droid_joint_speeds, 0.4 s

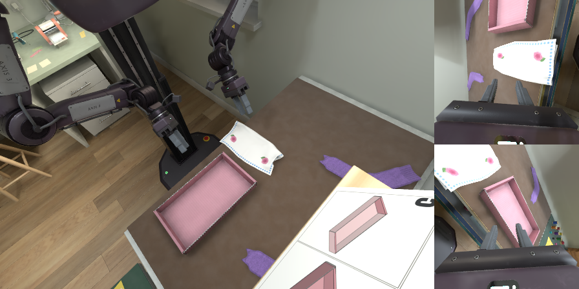R joints 16 30 -112 98 84 -50 -30, 289 -89 147, 73 -2 -68, 60 -44 66, 40. L joints 39 52 -124 108 48 -44 -19, 339 175 141, 67 -12 -73, -74 1 -68, 40. Torso joints 935. Base. Camera 696 -196 736, -46 28 -84, 68 72 -14

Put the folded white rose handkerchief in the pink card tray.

[-0.64, -0.52, 0.54, -0.54, -0.12, 0.75, -0.70, 0.64, -0.98, -0.24, 0.29, -0.53, 1.10, 0.83, -0.66, 0.64, 0.002, 0.000, 0.000, 0.000]
